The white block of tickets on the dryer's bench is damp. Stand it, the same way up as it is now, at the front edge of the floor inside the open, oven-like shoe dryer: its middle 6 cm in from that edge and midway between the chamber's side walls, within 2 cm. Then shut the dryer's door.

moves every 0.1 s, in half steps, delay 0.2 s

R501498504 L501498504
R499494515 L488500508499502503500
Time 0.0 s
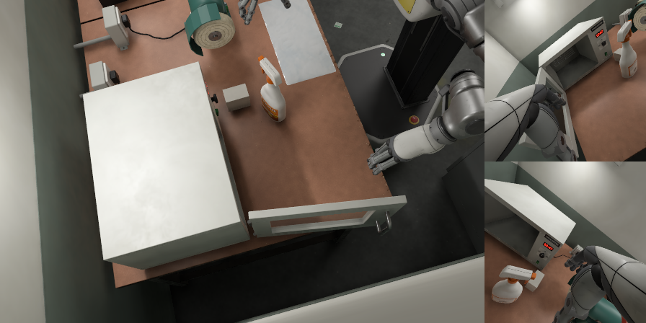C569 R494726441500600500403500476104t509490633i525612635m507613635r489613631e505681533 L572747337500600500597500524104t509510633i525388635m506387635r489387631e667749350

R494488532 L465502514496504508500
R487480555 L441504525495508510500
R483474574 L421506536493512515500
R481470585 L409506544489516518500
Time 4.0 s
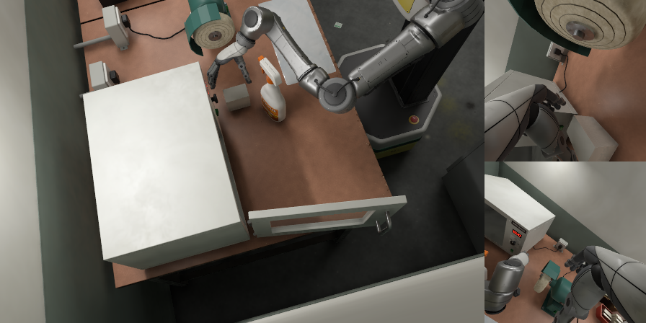C569 R483710485500600500403500476104t509490633i525612635m507613635r489613631e510679576 L460794429503587450600500507104t509510633i525388635m506387635r489387631e545768395

hold
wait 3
R504498499 L502496499
hold
L504496499
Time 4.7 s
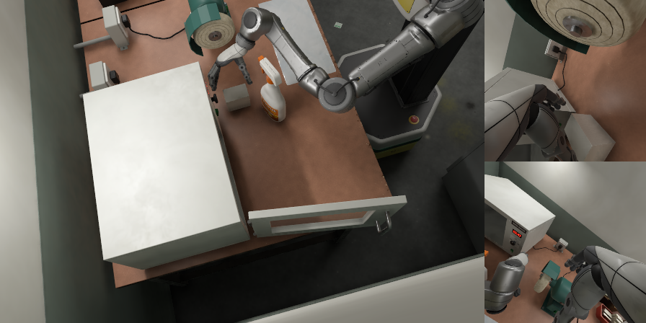C569 R483710485500600500403500476104t509490633i525612635m507613635r489613631e510679576 L460795429503587450600500507104t509510633i525388635m506387635r489387631e545768395

hold
R504498501
L502502499t500498501i500502501m500502500r500502500
L502516495t501495501i500505501m500506500r500506500
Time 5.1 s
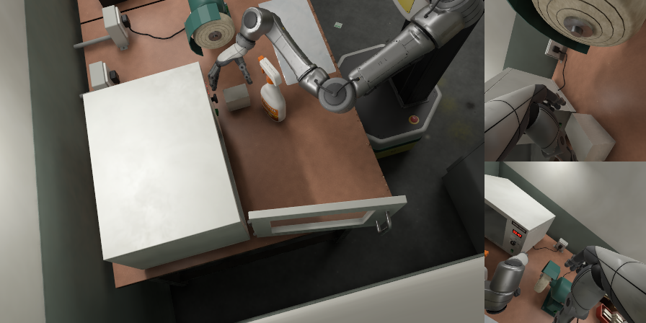C569 R483710485500600500403500476104t509490633i525612635m507613635r489613631e510679576 L460794429503587450600500507104t509510633i525388635m506387635r489387631e545768395

L505530490t501492500i500508500m500509500r500509500
L506542485t502490500i500508499m500510500r500510500e514514491
L506546485t502490500m500510500r500510500e514514491
L504542488t502490500i500506499m500510500r500510500
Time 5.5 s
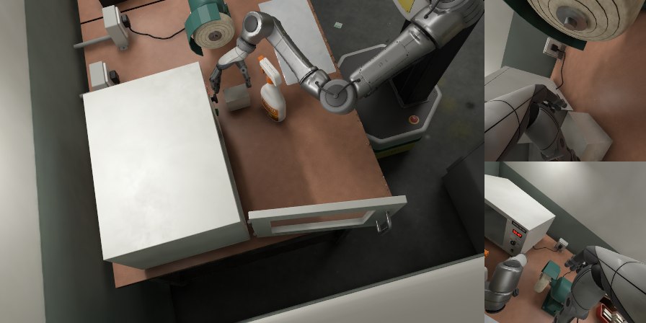C569 R483710485500600500403500476104t509490633i525612635m507613635r489613631e510679576 L461800427503587450600500507087t510501634i525398636m506397635r489396631e547770393

R502498499 L503532490t500500501i500501500m500510500r500505500
L502520495t500491501i500505501m500501500r500502500
L505514496t501480501i500509501m500501500r500502500
Lt502473500i500512501m500502500r500503500
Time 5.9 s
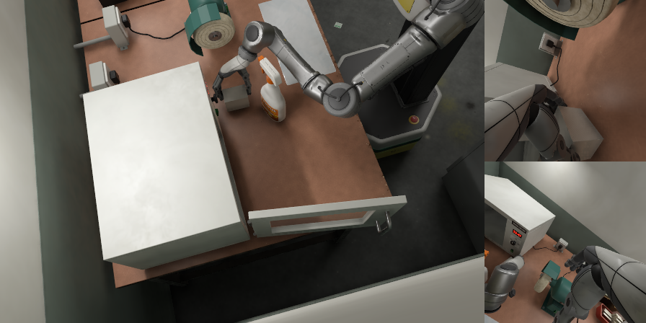C569 R483710485500600500403500476104t509490633i525612635m507613635r489613631e510679576 L461806425503586450600500507083t510501634i525400635m506403635r489404631e549772393

Lt501475500m500505500r500504500
L502502499t501477499
Lt501477499
Lt501477499
Lt501477499
Lt501477499
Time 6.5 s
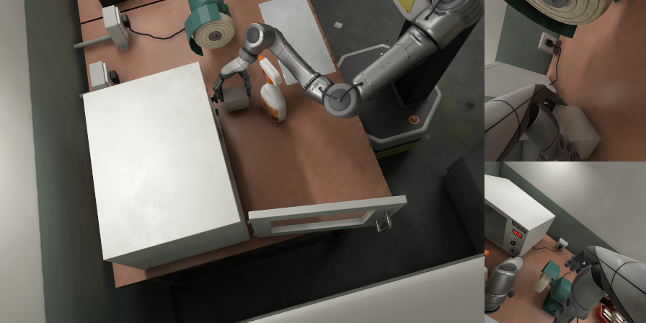C569 R484710485500600500403500476104t509490633i525612635m507613635r489613631e510679576 L461807425503586450600500507080t511497634i525401636m506402635r489403631e550773392

Lt501477499
L503496501t500477499
L500474506t500477500
L501446515500502500500t500477499
L501414523500508500500t500477499
L502396525501516502500t500477499e476452491
L501386523500524500500t500477499
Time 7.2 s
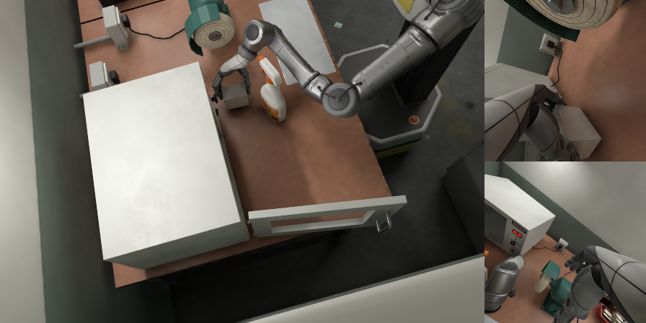C569 R483710485500600500403500476104t509490633i525612635m507613635r489613631e510679576 L461801427503587450600500505080t511497634i525401636m507402635r489403631e547770393

L501384516500526500500t500477499i499513500
L499384511500528500500t500477499
L501384504500528500500t500477499
L502384495500526500500t500477500i499512501e488434477
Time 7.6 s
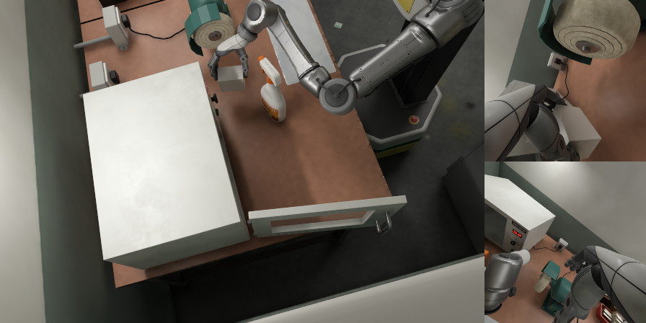C569 R483710485500600500403500476104t509490633i525612635m507613635r489613631e510679576 L461778431494587450599500488080t511497634i525401635m507402635r489403631e543758389

L504386486500522500500t500477500e493432473
L507388472500518500500t500477500
L510396456500514500500t500477499
L518412437500512500500t500477499
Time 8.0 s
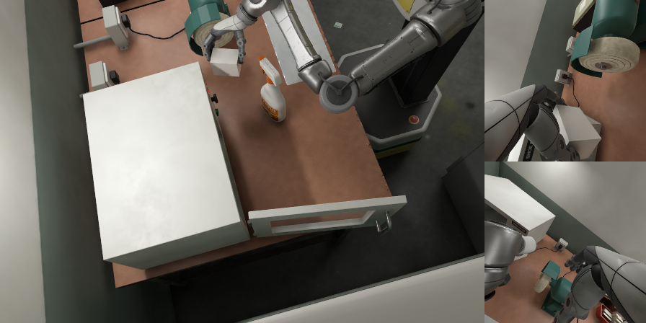C569 R483710485500600500403500476104t509490633i525612635m507613635r489613631e510679576 L460754430485586452596500470080t511497634i525401636m507402636r489403631e542745383

L527436419502510499500t500477499
L537468405t500477499
L543496398500502500500t500477499
L544524400t500477499
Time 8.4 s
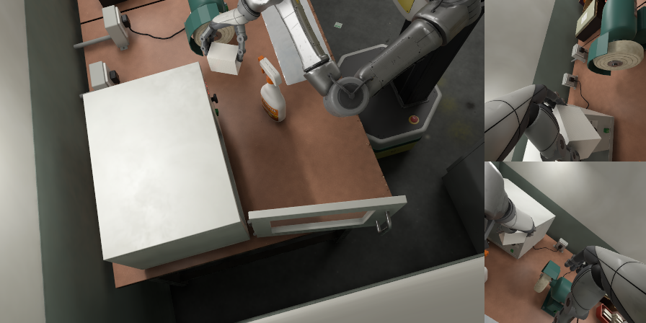C569 R483710485500600500403500476104t509490633i525612635m507613635r489613631e510679576 L463739418481587454593500463080t511497634i525401636m506402636r489403631e546738375

L541542405t500477499
L538556413t500477499
L533564417t500477499
L525570419t500477499
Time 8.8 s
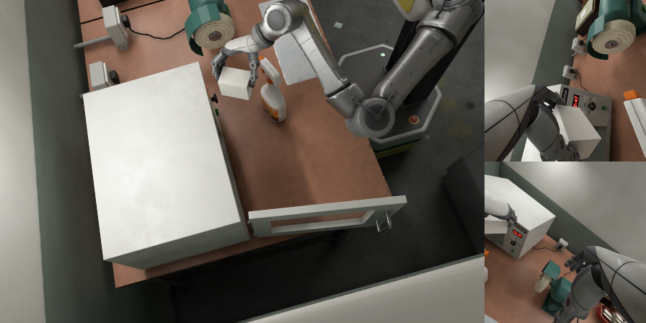C569 R483710484500600500403500476104t509490633i525612635m507613635r489613631e510679576 L472745395480587454592501462080t511497634i525401636m506402636r489403631e565745358

L519574421t500477499
L510578425500498500500t500477499
L500580426t500477499
L487578426t500477499
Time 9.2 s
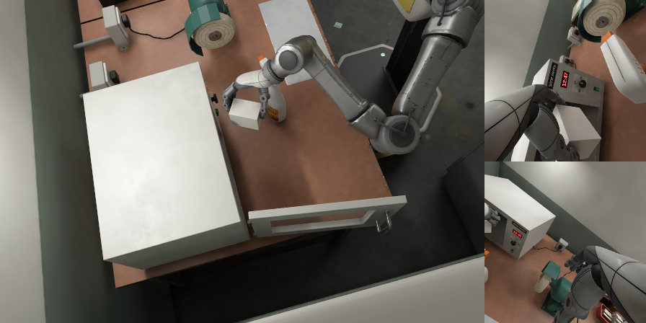C569 R484710484500600500403500476104t509490633i525612635m507613635r489613631e510679576 L477758380481587454592500462080t511497634i525401636m506402636r489403631e577751352

L475576428t500477499
L462572433498500501500t500477499
L449566437t499477499
L437560439498502501500t499477499
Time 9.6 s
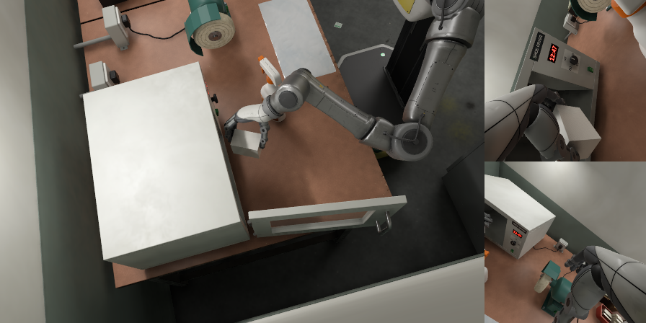C569 R484710484500600500403500476104t509490633i525612635m507613635r489613631e510679576 L473777362481587455593500463080t511497634i525401636m506402636r489403631e585758351

L428552444t499477499
L424542452498502501500t499477499
L429532461499502503500t499477499
L443520475499502503500t499477499
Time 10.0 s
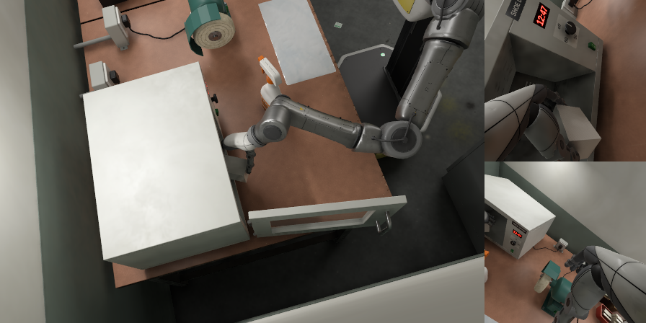C569 R483710484500600500403500476104t509490633i525612635m507613635r489613631e510679576 L461789350482587454592500462080t511497634i525401636m506402636r489403631e579760355

L459512485t499477499
L473508495t499477499
L483506500t499477499
L492502503t499477499
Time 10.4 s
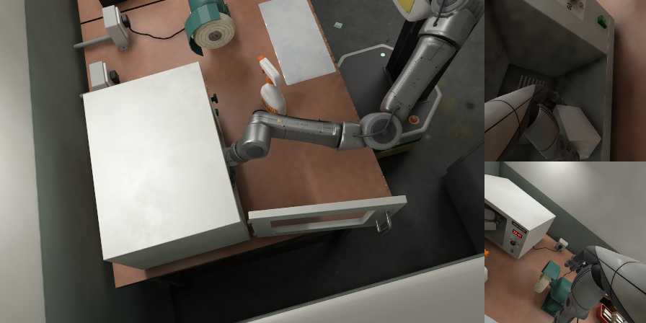C569 R483710484500600500403500476104t509490633i525612635m507613635r489613631e510679576 L449796343481587455592500461080t511497634i525401636m506402636r489403631e568759362

Lt499477499
Lt499477499
Lt499477499
Lt499477499
Lt499477499
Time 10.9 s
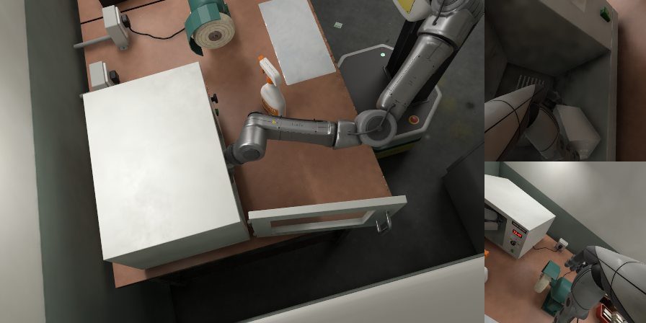C569 R483710484500600500403500476104t509490633i525612635m507613635r489613631e510679576 L446797342480587454592500461080t511497634i525401636m506402636r489403631e566759363

L501494504t499477499
L502494506t499477499
Lt499477499
Lt499477499
Lt499477499
Lt499478499i499512500
Lt499490501i500506501m500503500r500502500
L503492501t500500501i500499500m500499500r500499500
L503492503t500501500
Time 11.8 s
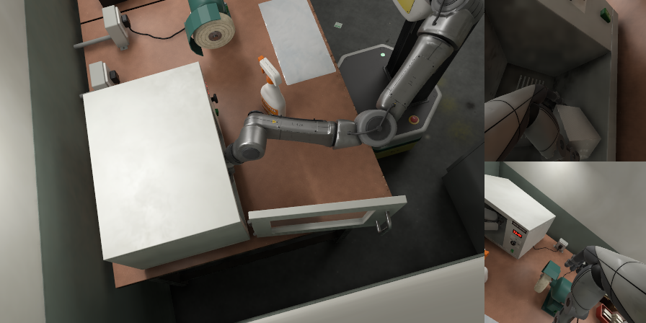C569 R483710484500600500403500476104t509490633i525612635m507613635r489613631e510679576 L446797342480587454592500461080t511497634i525401636m506402636r489403631e566759363

L503492508i500499500m500499500r500499500
L509492520i500499500m500499500r500499500
L517490538t500501500i500498500m500498500r500498500
L526486552t499505500i500495500m500494500r500494500
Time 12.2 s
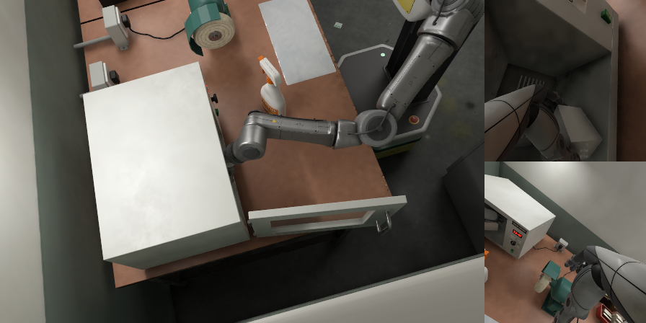C569 R484710484500600500403500476104t509490633i525612635m507613635r489613631e510679576 L447796343480587454592500461083t510500634i525399636m506401636r489402631e566759363

L530482562t499508500i500494500m500491500r500489500
L540474550504496499500t499509499i500492499m500490500r500487500
L553468526506492500500i500494499
L570456499508488499500r500497500
